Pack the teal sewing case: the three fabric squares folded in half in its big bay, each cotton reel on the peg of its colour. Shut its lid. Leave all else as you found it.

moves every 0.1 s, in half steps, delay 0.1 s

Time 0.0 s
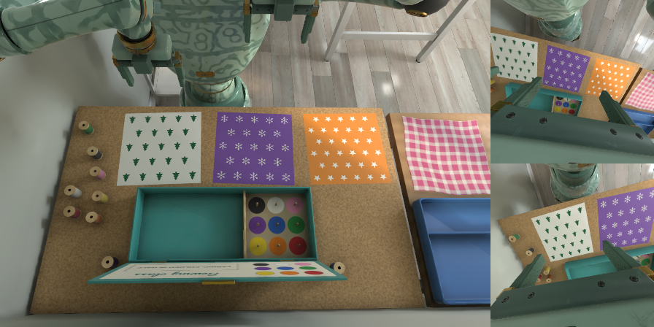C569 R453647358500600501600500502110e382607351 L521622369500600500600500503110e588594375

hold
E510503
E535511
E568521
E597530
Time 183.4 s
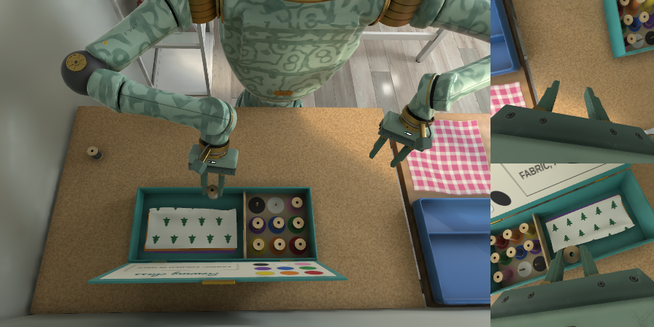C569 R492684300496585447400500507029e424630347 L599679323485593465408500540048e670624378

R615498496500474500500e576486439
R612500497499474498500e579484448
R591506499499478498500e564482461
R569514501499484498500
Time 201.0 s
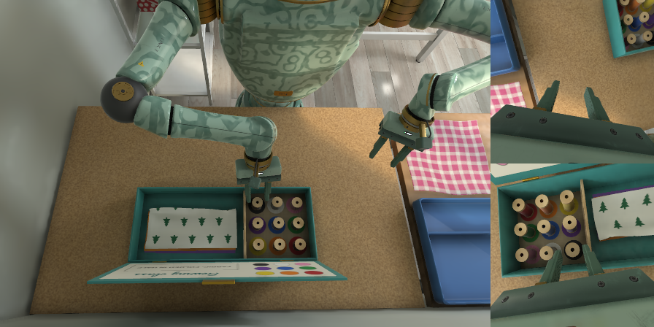C569 R516697300505588453401499489039e444629333 L599679323485593465408500540048e670624378

hold
hold
R489478499498502499504
R476456496498504499510
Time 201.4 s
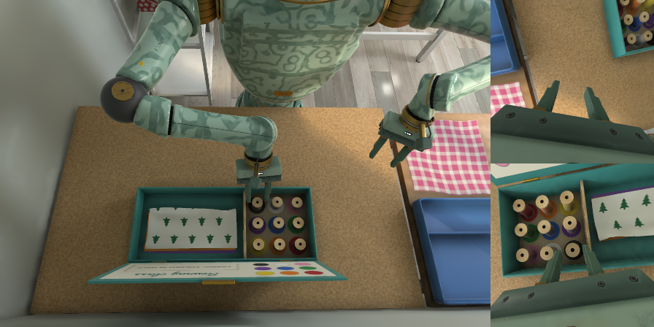C569 R515695300504588453401500490043e443628334 L599680323485593465408500540048e670624378

R472446496496502499500
R471444492494502500508
R469438478494504500500
R464432461494504500507
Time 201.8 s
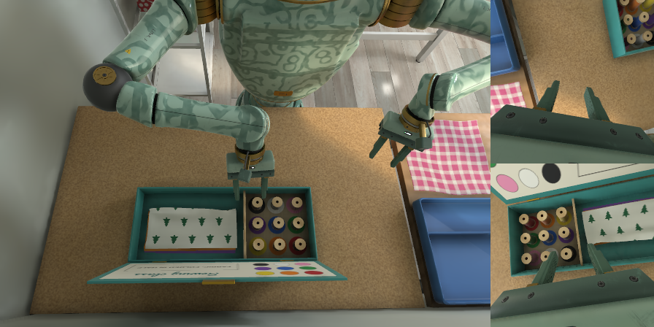C569 R509682297504586449400500492057e436621337 L599679323485593465409500540048e670624378

R461428453492504500500
R461428453490506501508e478462519
R463426452490506501500e480464518
R463426452489504499507e481468520
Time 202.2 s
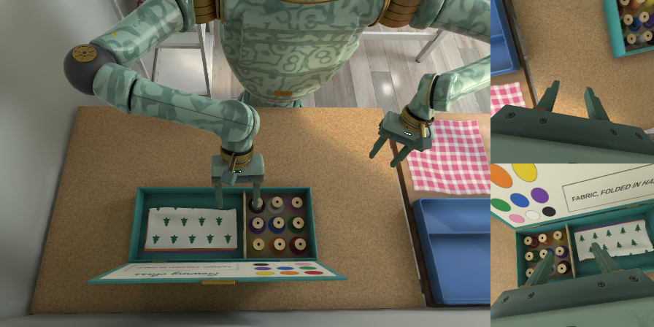C569 R501667287502582443400500496072e431613341 L599680323485593465408500540048e670624378

R461426453489504499500
R463432457492506500500
R478458473
R493484491
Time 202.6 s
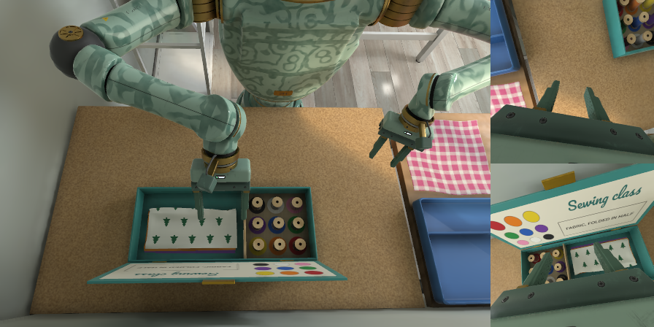C569 R494654279501579439400500498079e428608345 L599679323485593465408500540048e670624378

R500498500498500501500
hold
hold
R500478479502500499500
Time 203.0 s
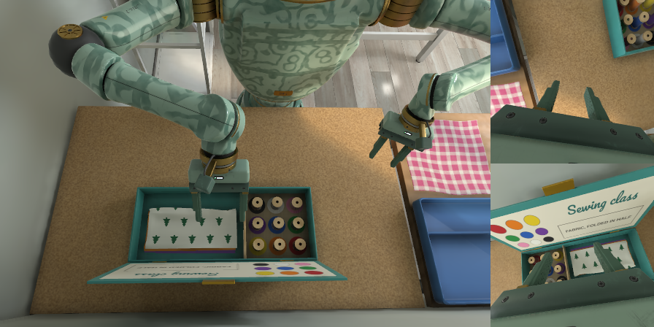C569 R494653278501579439400500498079e428608345 L599679323485593465409500540048e670624378

R500458458
R503450451504500501500
R500450450504500501500
R500448450504500501500
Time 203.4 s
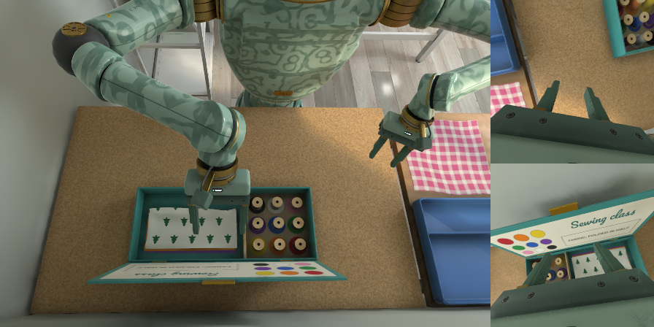C569 R494644268501581441400500498079e434604342 L599679323485593465408500540048e670624378

R501450452
R501450452504500499500
R501454452504500499500
R500490458502500501500
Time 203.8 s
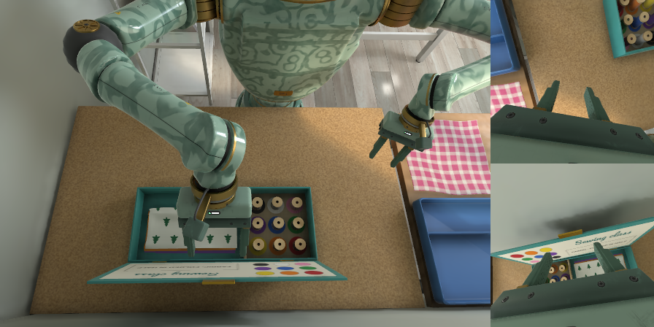C569 R494633258501583444400500498079e442600338 L599679323485593465408500540048e670624378

R500528465502502501500
R499546469504502501500
R498544471
R499526484
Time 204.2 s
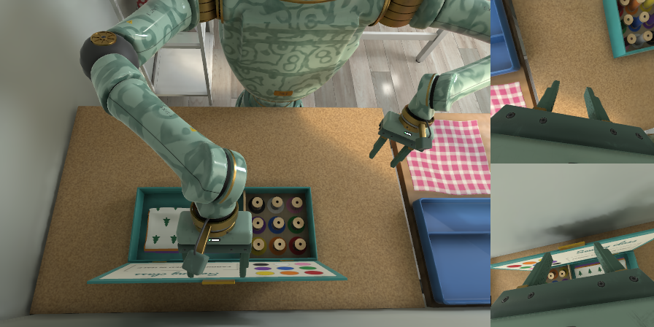C569 R495641250500585447400500499079e448604335 L599680323485593465408500540048e670624378

R499508496500500500500
R501498502
hold
R500500500
R501508496
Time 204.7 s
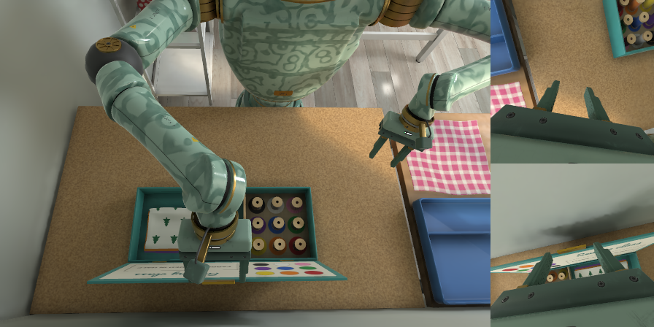C569 R495642250500585447400500499079e448605334 L599679323485593465408500540048e670624378

R500518492
R501524489
R501522489
R500512494
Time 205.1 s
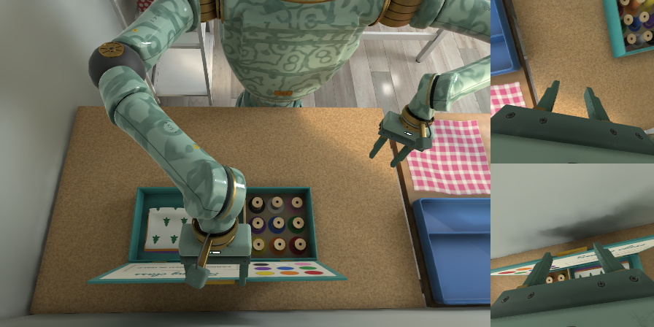C569 R495647248500585447400500499079e449608333 L599679323485593465408500540048e670624378

hold
hold
R500504500500500500491
hold
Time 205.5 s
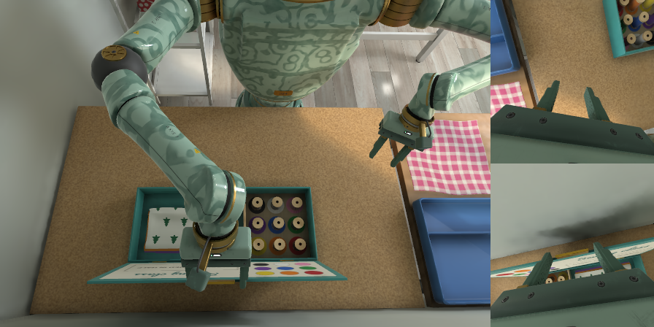C569 R495647247501585447400500499079e449608333 L599679323485593465408500540048e670624378

hold
hold
R498502499501500502490
hold
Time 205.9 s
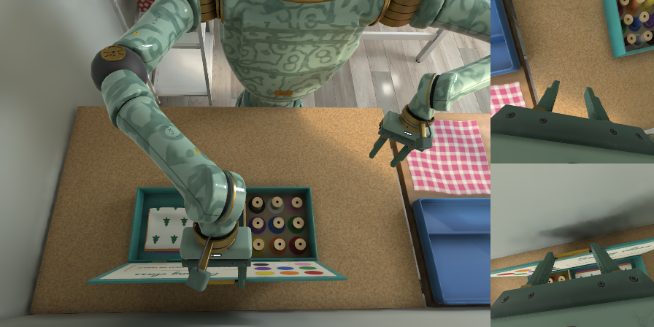C569 R495647247501585447400500498061e449608333 L599679323485593465408500540048e670624378

hold
hold
R498502501500502500490
hold
hold
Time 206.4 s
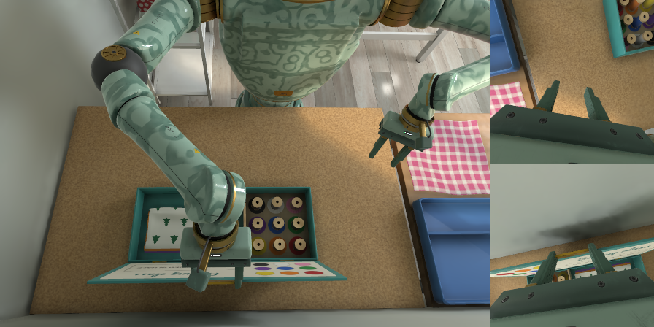C569 R495647247501585447400500498060e449608333 L599679323485593465408500540048e670624378

R498502501501500502500
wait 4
R498502507
R498500515
R498498528
R498496536500500500500
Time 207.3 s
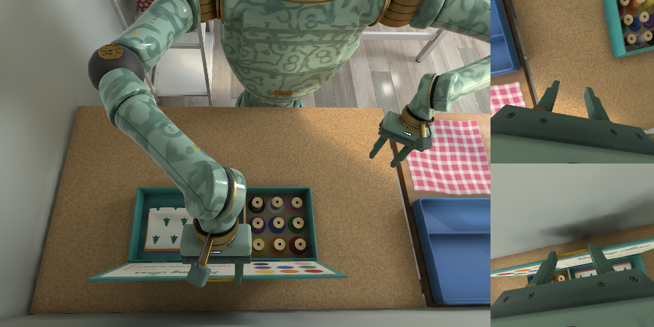C569 R495647250501584446400500499060e447607334 L599679323485593465409500540048e670624378

R497498540
R498498544
R497500549
R498502551501500502500
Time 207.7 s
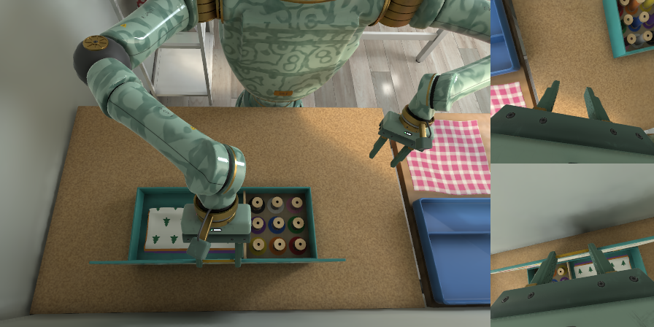C569 R495646259501584445400501499060e440606338 L599679323485593465409500540048e670624378

R498504552
R499506554501498502500
R499510554498498501500
R500512556
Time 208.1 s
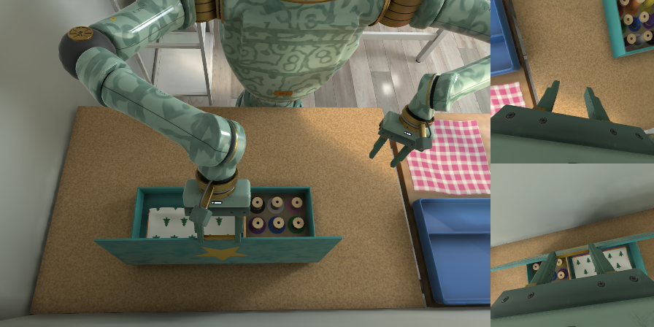C569 R494647270501583444400501499060e433606342 L599679323485593465409500540048e670624378

R500516558
R499518554501500502500
R500512535
hold
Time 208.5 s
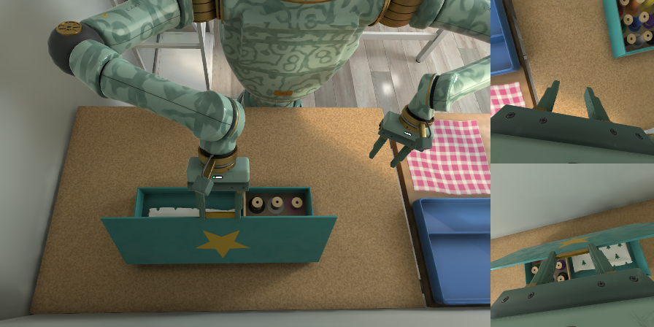C569 R494651280501582443400500499060e429607345 L599679323485593465408500540048e670624378

hold
hold
R502508520
R501518539498500501500
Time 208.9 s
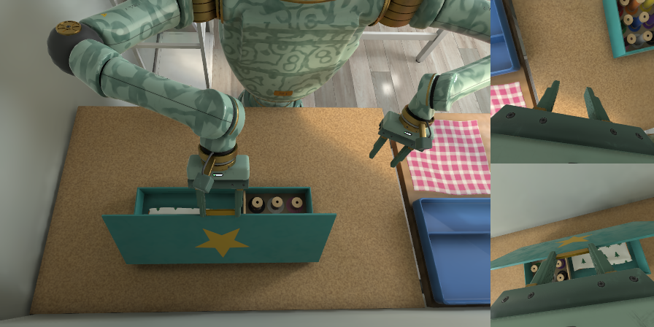C569 R494651282501583444400500499060e428607345 L599679323485593465409500540048e670624378

R500526550
R500530552
R502532549498498501500e490506509
R501534548
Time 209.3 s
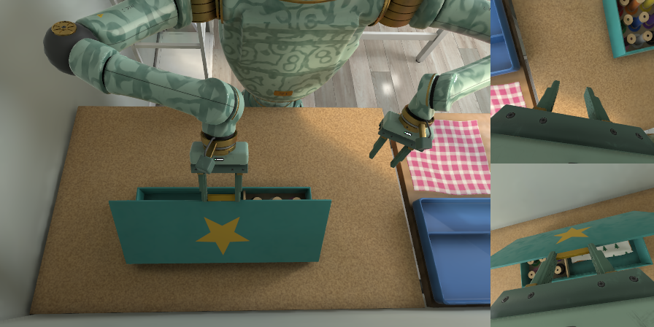C569 R493658292501581442400500499060e424609348 L599679323485593465409500540048e670624378

R501538548
R503542545
R501542541
R502544537504500501500
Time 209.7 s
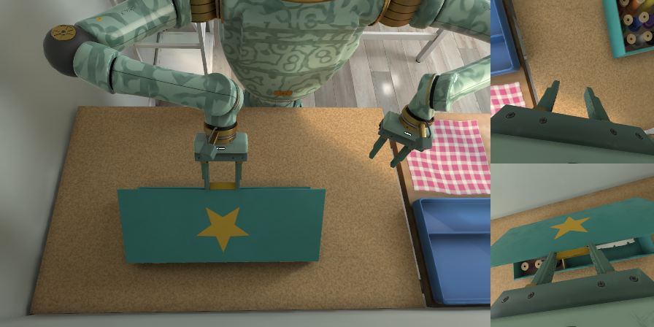C569 R493667301501581441400500499060e423613349 L599679323485593465408500540048e670624378

R502544535506500500500
R501542531506500500500
R501544527
R501544525504500501500
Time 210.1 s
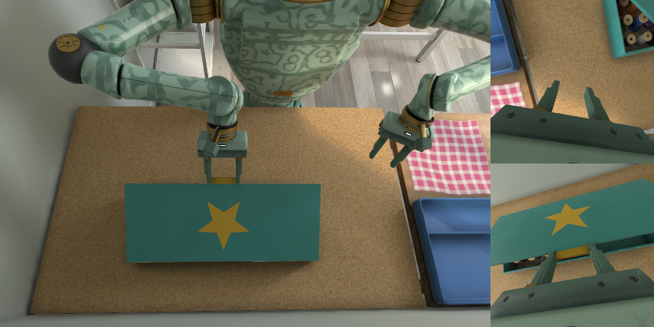C569 R493677307501583444400500499060e422618348 L599679323485593465408500540048e670624378

R500542521506498500500e503518497
R501540518e503516497
R500538515504500501500e503516495
R499538513
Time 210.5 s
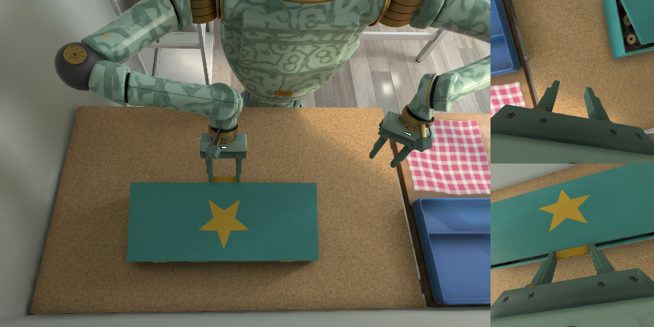C569 R493686310500584446400500499060e423622347 L599679323485593465408500540048e670624378

R501538512504498501500
R501534510506498500500
R500528508e503508497
R500524506e505502496
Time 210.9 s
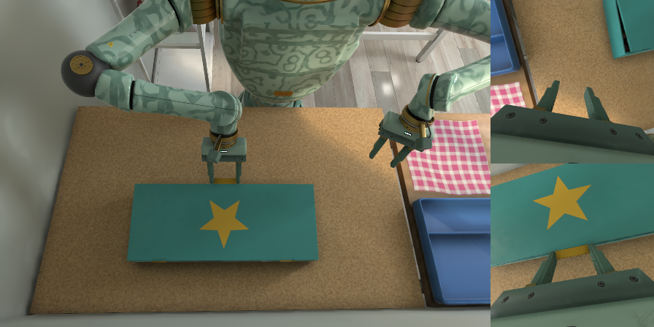C569 R493694311500586448400500499060e424626346 L599679323485593465408500540048e670624378

R499520504e507498496
R501516504504500501500e506492492
R501512504e505496494
R501510504e503494495
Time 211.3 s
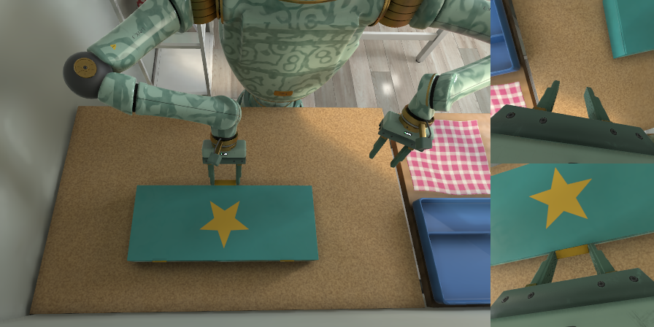C569 R493698312500586449400500499060e425625345 L599679323485593465409500540048e670624378

hold
hold
hold
hold
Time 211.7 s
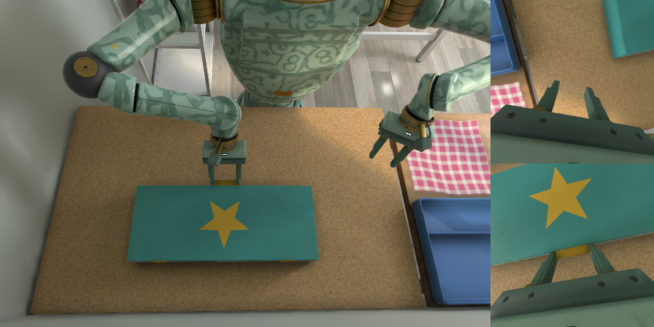C569 R493698312500586449400500499060e426625345 L599680323485593465409500540048e670624378

R501506502504498499510
hold
hold
R500498500500500500500
R501496502500500500509
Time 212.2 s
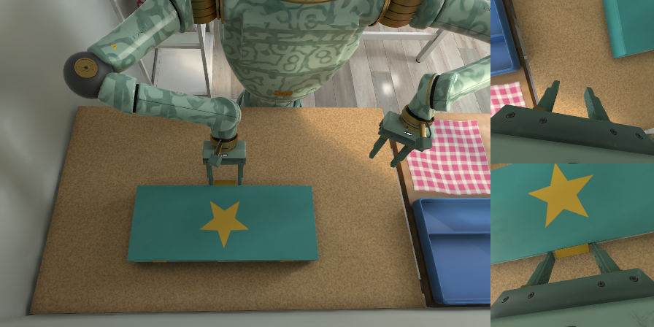C569 R493699312501587450400500498070e425625345 L599680323485593465408500540048e670624378

R501496502
R498494501500500500505
R500482506502500501500
R499470513506500500504
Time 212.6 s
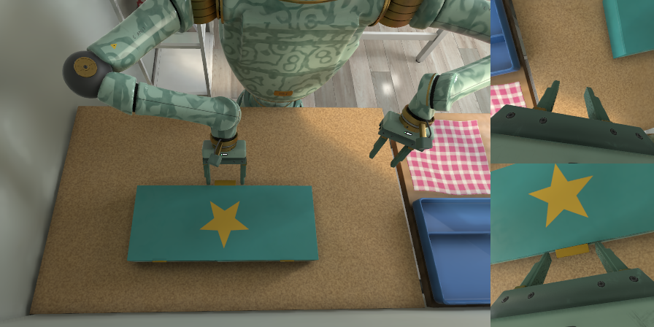C569 R493698312501587450400500498084e425624345 L599679323485593465408500540048e670624378

R500464515506500500500
R494462516506500500506
R468458513511500501500
R439456513513500501505
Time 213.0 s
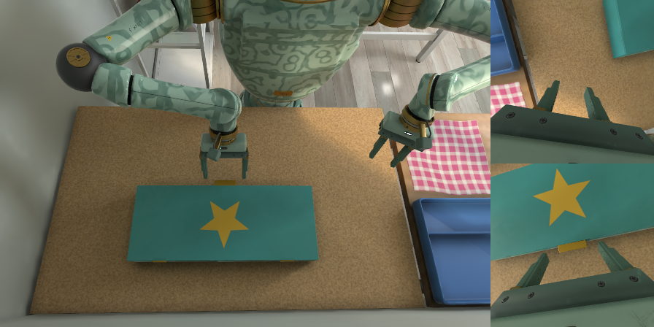C569 R492690315501589455400500498094e421619349 L599680323485593465408500540048e670624378

R425454513515502500500
R425454513515502500506
R426454511513500501500
R424452511513500502505
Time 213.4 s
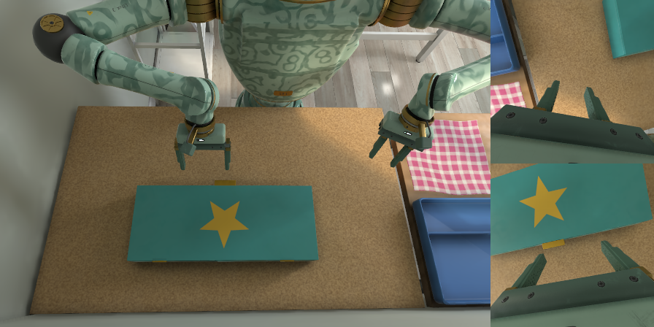C569 R476680318501593464400500498105e408616367 L599679323485593465409500540048e670624378

R424454511515500502500
R428458510515500502500
R456474506
R484490502
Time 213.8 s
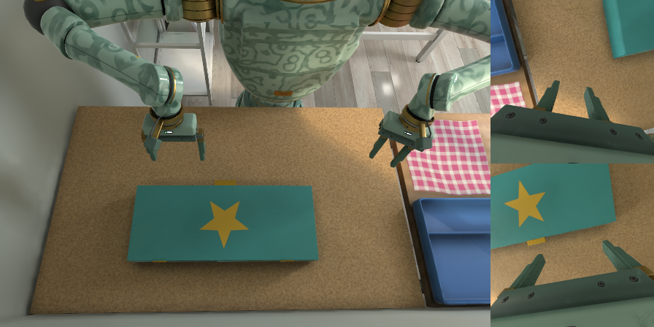C569 R461670320501596473400500498110e403616379 L599679323485593465409500540048e670624378

hold
hold
hold
hold
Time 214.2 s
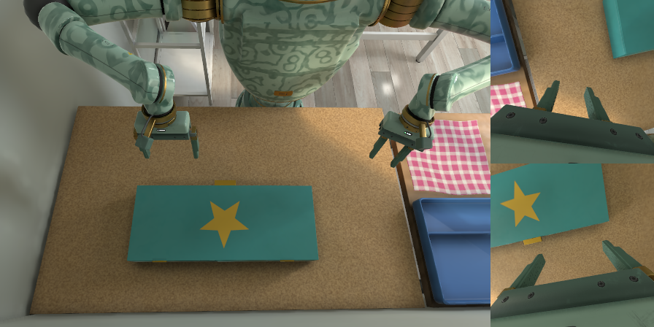C569 R461670320500597474400500498110e403616379 L599679323485593465408500540048e670624378

hold
hold
hold
hold
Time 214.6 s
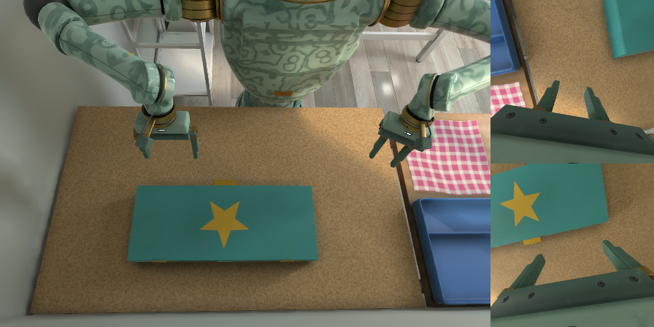C569 R461670320500597474400500498110e403616379 L599679323485593465408500540048e670624378

hold
hold
hold
hold
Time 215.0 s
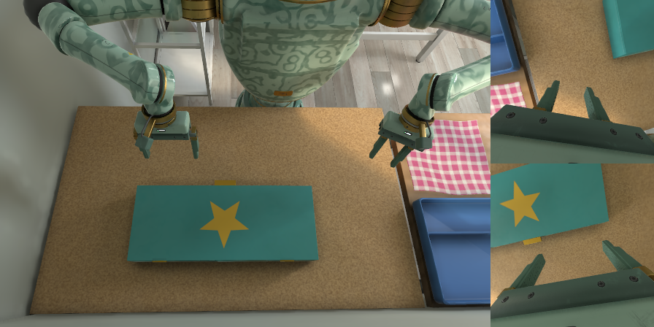C569 R461670320500597474400500498110e403616379 L599679323485593465408500540048e670624378

done
